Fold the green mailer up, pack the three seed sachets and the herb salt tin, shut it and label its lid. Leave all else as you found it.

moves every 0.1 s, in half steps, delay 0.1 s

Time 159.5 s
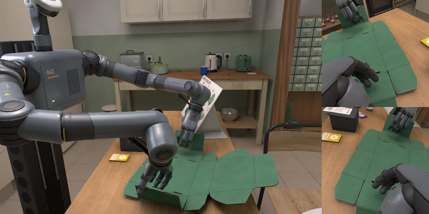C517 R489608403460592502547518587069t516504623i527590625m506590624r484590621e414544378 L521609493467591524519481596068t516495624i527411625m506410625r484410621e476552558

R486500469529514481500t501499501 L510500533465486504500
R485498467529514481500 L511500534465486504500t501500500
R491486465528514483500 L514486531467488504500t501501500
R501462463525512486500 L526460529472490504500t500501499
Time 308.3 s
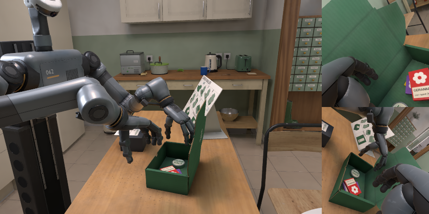C517 R486575404520598508558481579079t517499623i528594625m506595625r483595621e376539364 L516594458504600499424504565081t516502624i528405625m506405625r483405621e455584547

R515496511498482494500 L505482513497536493500
R514494509498482494500 L505482513497536493500
R512494510498482494500 L505482513499536492500
R512494510498482494500 L507482512499534492500
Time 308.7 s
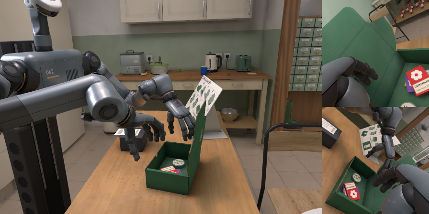C517 R489574406523597509546481587079t517499623i528594625m506595625r483595621e382541365 L517590461509599495445509583081t517502624i528405625m506405625r483405621e457581553

R512496510497482497500 L504482511497536493500
R515494511498482494500 L505482513497536493500
R515494511498482494500 L507482512497536493500
R514494509498482494500 L507482512497534493500
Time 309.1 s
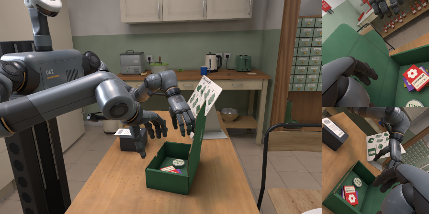C517 R492573409525596510533481593079t517499623i528594625m506595625r483595621e387543366 L518586463514599491470513594081t517502624i528405625m506405625r483405621e459577558

R512494510496482495500 L505484513497534493500
R512494510496482495500 L505484513499536492500
R513494512498482494500 L505482513499536492500
R515496511498482494500 L507482512497536493500
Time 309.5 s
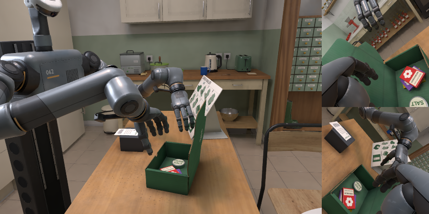C517 R495572411528595512519483597079t517499623i528594625m506595625r483595621e393544368 L519582466517597485497515599081t517502624i528405625m506405625r483405621e462573561

R514496509498482494500 L507484512497536493500
R514494509498482494500 L505482513499536492500
R512494510497482497500 L505482513499536492500
R512494510497482497500 L507482512497534493500
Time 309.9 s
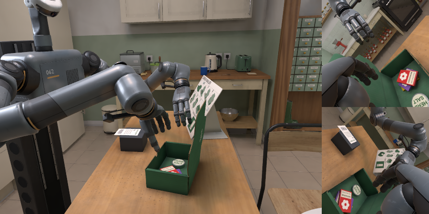C517 R498571413530594514505484599079t517499623i528594625m506595625r483595621e399545370 L521578468518596479524516596081t517502624i528405625m506405625r483405621e465569562

R514494509498482494500 L507484512497536493500
R515494511498482494500 L507482512499536492500
R515496511498482494500 L505484513499536492500
R518494508498482494500e531488514 L505482513499536492500
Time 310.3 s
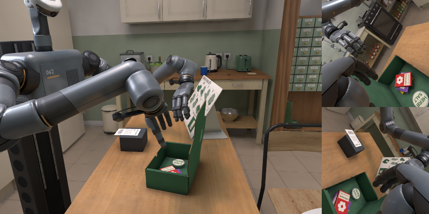C517 R501570416531594516491486599079t517499623i528594625m506595625r483595621e406545373 L522574471517595473550516585081t517502624i528405625m506405625r483405621e469565560

R524496506498482494500 L507482512497534493500
R535494502496484495500 L512482510497534493500
R542496497497486497500 L522486507499534492500
R550498490 L549488494500526494500
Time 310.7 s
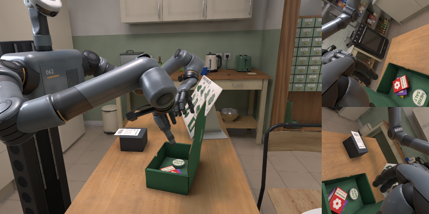C517 R507569417532593518478488597079t517499623i528594625m506595625r483595621e413543377 L524571473515593466571513569081t517502624i528405625m506405625r483405621e473560557

R552502484499498498500 L571494479500516496500
R555506487 L568504470501508497500
R554516494 L552514467
R532532500 L529532480
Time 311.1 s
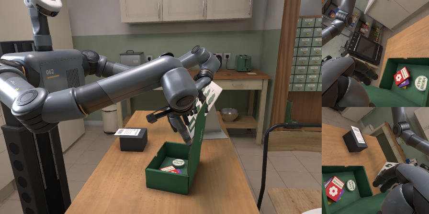C517 R519570414532593519475489596079t517499623i528594625m506595625r483595621e425539386 L537570469513593465579512560081t517502624i528405625m506405625r483405621e480550544

R510544503 L509544495
R494546502499506498500 L494548502501494497500
R489538504499514496500 L488540502500488496500
R481522507496524495500e446528454 L480522503500476494500
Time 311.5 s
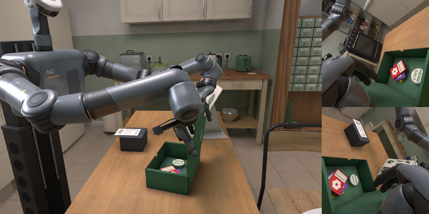C517 R521579415534593518478489597079t517499623i528594625m506595625r483595621e427541390 L539579467515593466578511562081t517502624i528405625m506405625r483405621e480551540

R475508512495532493500 L474508506499466492500t500499500
R473500519497536493500t501500501 L469500503497464493500t500491501i500503500m500502499r500502500
R474498523502538493500 L470500499494462496500t501484502i500507501m500504500
R480496525508536493500t502501501 L470498494489462500500t502483501i500508501m500504500r500503501
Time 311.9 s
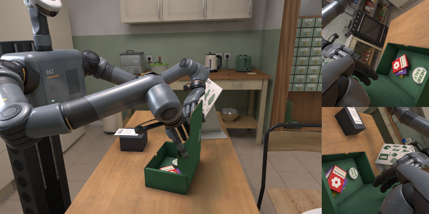C517 R517580417541591506501493600081t515497623i528594625m506595625r483595621e415547380 L534581468528591469562508578077t515499624i528406625m506406625r483404621e474561551

R482496526516532492500t502503501 L471494492484466502500t502489500i500505500m500504500
R481494529524526489500 L468494489476476505500t501498500i500501500m500502500r500502500
R480492531527518486500t502504501r500500501 L467492487471482507500t501501499i500500499m500502500
R484492530528512485500 L469490486467486508500t501501499m500502500
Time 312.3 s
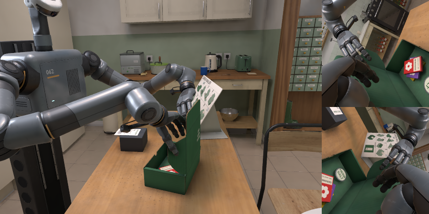C517 R513579423548587508521479595081t516496624i528594625m506595625r483595621e403551374 L528580466533587464543520588064t516491625i527412626m506410625r483408621e465570559

R489492528532512483500t502504500 L475490486464488507500t501500499i500499499m500501500r500501500
R494494524534510483500t502504500 L480492486464490507500t501500500
R493496522533506481500t502505500r500500499 L482494486464494505500i500498500
R493496522533502479500t502505501 L482496487463496504500t501501500i500498500m500498500r500501500
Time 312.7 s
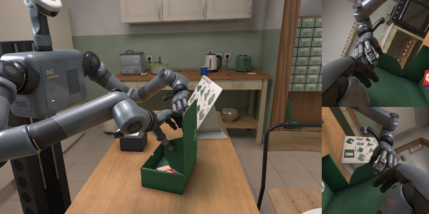C517 R511577428559577523525456586081t517497623i528594625m506595625r483595622e394559374 L522577463532577445534545583069t516497623i527411625m506411625r483408621e456579562

R495496515529500480500t501505501 L486498491467500502500t501505500i501494500m500494500r500497500
R496494495507500495500e493502498 L500496506492502501500
R497494471485500510500t501505501 L516492526519502499500t501503501
R494490440476500516500 L530490551529500497500
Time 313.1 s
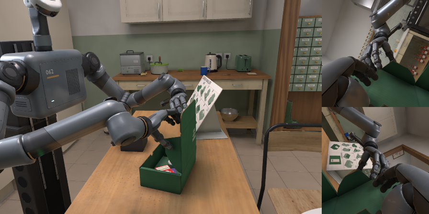C517 R509575429565570530522445580079t517499624i528594625m506595625r483595621e389566376 L521576463531570436533556576081t516504623i528406625m506406625r483406621e449585561

R486488420477502513500 L538488571526498496500r500499500
R479486407480502510500t499500500 L541486585519496495500t500498500
R477488406485502510500t499497499 L540488587516498496500
R484494420496504517500 L539494573514496509500
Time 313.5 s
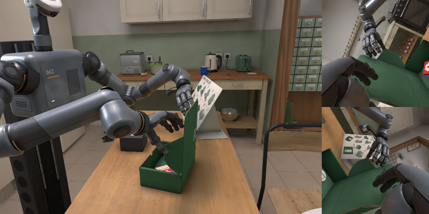C517 R506573412558579518527460588076t518502624i528594625m506595625r483595621e387557371 L529574479535579449533540585081t517503624i528405625m506405625r483405621e455577568

R498498439505506524500 L538496550513494523500
R509500462511506528500e529476497 L530500523510494531500
R515502484514506531500 L523502504507494534500
R517504494517508532500 L517504494505494535500
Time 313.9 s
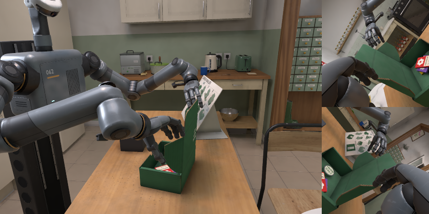C517 R505573400544587520537462585079t517499623i528594625m506595625r483595621e389552369 L536574488522588457523538589080t517502624i528405625m506405625r483405621e460571569

R516504498518508531500 L514504492505492535500
R516504498518506531500 L514504491505492535500
R518504495518506530500 L514504491505494535500
R518506497518508530500 L516504492505494535500
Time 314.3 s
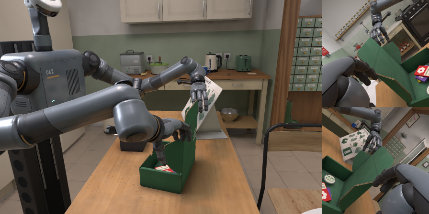C517 R508574400524592530550461577079t517499623i528594625m506595625r483595621e399550371 L538575486500592461508539592080t517502624i528405625m506405625r483405621e466566564

R518506497520508531500 L516506492505494536500
R516506496518506531500 L514506492504494537500
R516508496518506530500 L514508491503492535500
R518506497518508530500 L516508492505492535500
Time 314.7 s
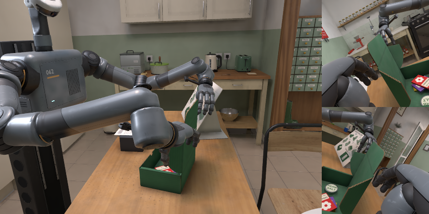C517 R511575399504590543563464569079t517499623i528594625m506595625r483595621e409548376 L541576485476590463494536593080t517502624i528405625m506405625r483405621e473561557

R518506497518508530500 L516506492505494535500
R516506496518506530500 L514506492505494535500
R514508497517506528500 L512508493504494533500
R508504499511504517500 L507504497503496518500
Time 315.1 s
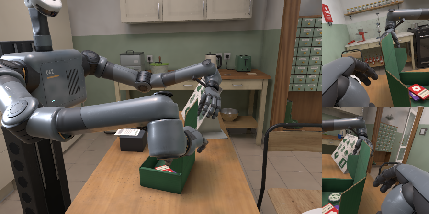C517 R515576399487582555573470561079t517499623i528594625m506595625r483595621e420544383 L543577483455582465480530593080t517502624i528405625m506405625r483405621e478554548

L501500497
L498498501500500500500
L498498501500500500500
hold
